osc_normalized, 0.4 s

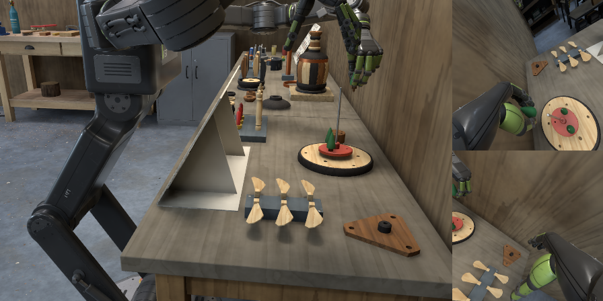R 448 -205 375, 0 0 -100, 100 0 0, 96, tips 15 -12 123, 21 106 124, 4 106 125, -13 107 122, -28 104 102. L 591 128 246, -2 0 -100, -25 97 1, 19, tips 15 -28 125, 25 -61 126, 6 -61 125, -10 -41 60, -22 -40 55. Base. Camera 362 -1007 464, -11 93 -36, 99 12 1

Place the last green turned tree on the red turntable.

[-0.002, 0.005, 0.002, 0.000, 0.000, 0.000, -1.00, 0.000, 0.000, 0.000, 0.000, 0.000, 0.000, 0.000, 0.000, 0.000, 0.000, 0.000, 0.000, 0.000, 0.000, 0.000, 0.010, 0.002, -0.569, 0.000, 0.000, 0.000, 0.92, 0.000, 0.000, 0.000, 0.000, 0.000, 0.000, 0.000, 0.000, 0.000, 0.000, 0.000, 0.000, 0.000, 0.000, 0.000, 0.000, 0.000, 0.000]
